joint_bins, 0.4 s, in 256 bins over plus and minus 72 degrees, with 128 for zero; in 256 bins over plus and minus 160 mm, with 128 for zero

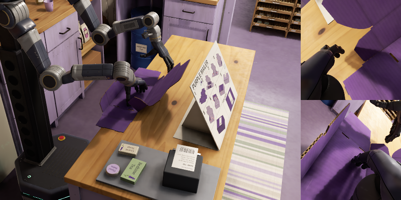R joints 3 36 -16 64 46 -84 -76, 533 -40 914, 9 3 -100, 4 100 3, 96, tips 15 -14 122, 21 106 124, 5 106 125, -12 107 121, -28 105 102. L joints 9 37 -9 76 11 -93 -1, 555 198 959, -31 -6 -95, -95 8 30, 96, tips 15 36 106, 22 -130 107, 4 -130 108, -13 -131 104, -30 -124 85. Torso joints 688. Base. Camera 983 -1215 1810, -24 77 -59, 94 33 4

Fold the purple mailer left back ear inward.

128 128 128 128 128 128 128 239 127 129 128 128 127 128 127 127 129 128 128 128 128 128 128 120 121 125 137 125 126 139 255 128 128 128 128 128 128 128 128 128 128 128 128 128 128 128 128 128 128 128
